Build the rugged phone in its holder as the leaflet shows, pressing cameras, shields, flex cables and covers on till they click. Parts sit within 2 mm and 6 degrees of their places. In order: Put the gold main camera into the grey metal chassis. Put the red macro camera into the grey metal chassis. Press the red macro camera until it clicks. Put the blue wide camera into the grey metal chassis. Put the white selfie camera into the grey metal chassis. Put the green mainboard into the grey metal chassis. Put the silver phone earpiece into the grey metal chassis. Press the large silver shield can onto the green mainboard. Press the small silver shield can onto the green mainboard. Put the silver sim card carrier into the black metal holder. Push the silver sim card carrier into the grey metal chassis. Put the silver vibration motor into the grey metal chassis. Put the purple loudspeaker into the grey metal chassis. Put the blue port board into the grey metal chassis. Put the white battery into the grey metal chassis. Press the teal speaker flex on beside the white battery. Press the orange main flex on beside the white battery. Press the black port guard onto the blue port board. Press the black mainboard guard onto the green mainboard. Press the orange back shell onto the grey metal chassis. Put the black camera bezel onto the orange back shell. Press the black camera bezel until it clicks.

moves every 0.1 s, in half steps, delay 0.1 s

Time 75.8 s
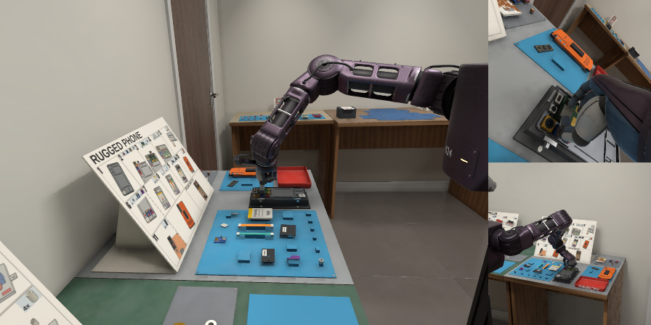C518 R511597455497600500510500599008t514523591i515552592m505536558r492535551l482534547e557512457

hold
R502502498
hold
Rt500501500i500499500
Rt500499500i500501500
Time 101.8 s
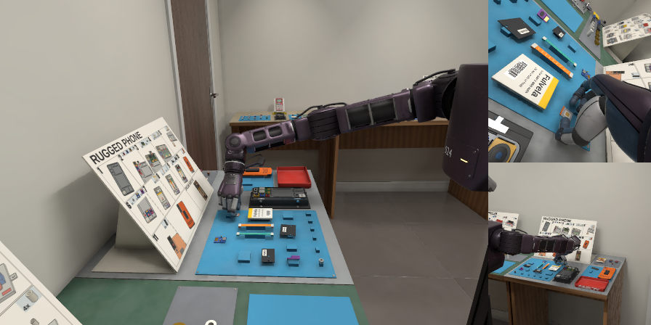C518 R491604433500600499480499402014t514521591i515558592m505537562r492534555l482533550e557545453

R502498500502500500500
hold
hold
R502502498
R502506496
R502508496
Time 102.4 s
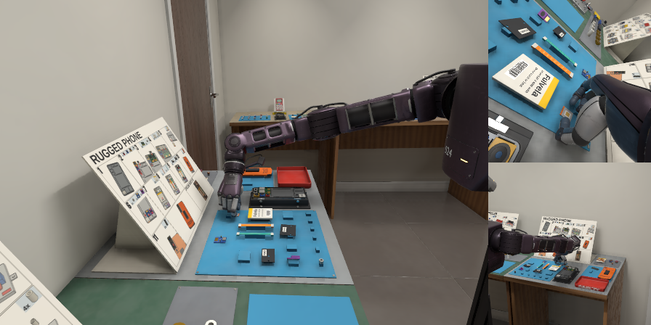C518 R491604433500600500480500402014t514521591i515558592m505537562r492534555l482533550e556545452

R500506498502500502500
R500506498
R502508498
hold
hold
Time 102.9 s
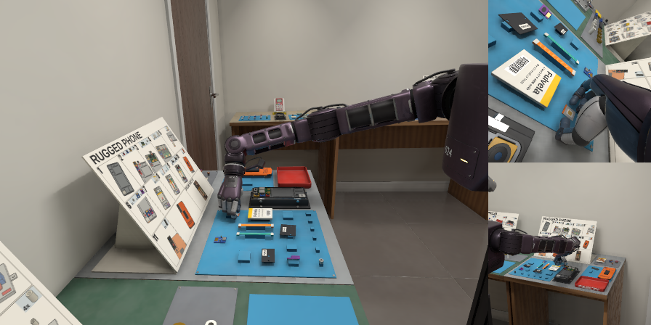C518 R490606433499600500480500402013t514521591i515557591m505537562r492534555l482533550e556546451

Rt500505500i500496501
hold
Ri500495501
Rt500503500i500495500
Ri500495500
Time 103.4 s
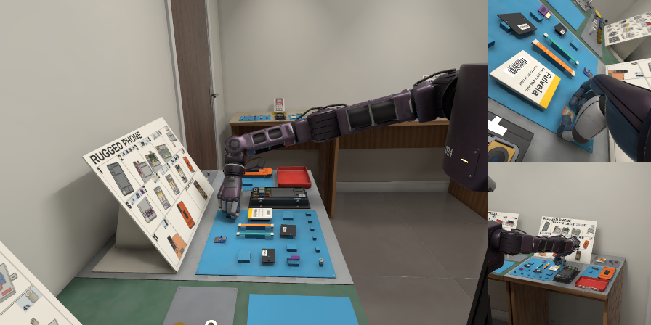C518 R490606432499600500480500402008t514525591i515554592m505537562r492534555l482533550e556546451

Ri500495500
Rt500496499i501495500
Rt500499499i500499499
Rt501503498i501498498m500500498r500500498l501500498
Ri500497499m500500497
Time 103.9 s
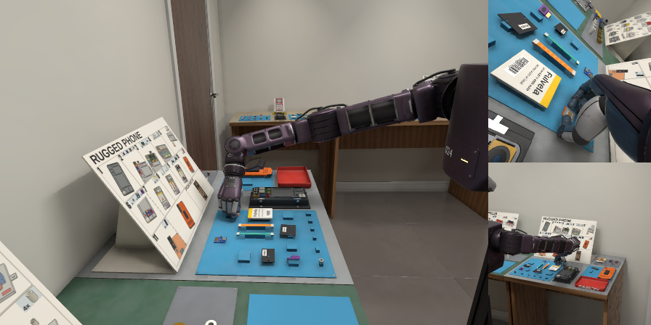C518 R491606432499600500480500402006t514525590i515550591m505537562r492534555l482533550e556546451

Rr500500497
Rm500500497l500500498
Rr500500498
Rm500500497r500500498l500500498
Rt500504499r500500498l500500498
hold
R502500500m500500498r500501498l500501498
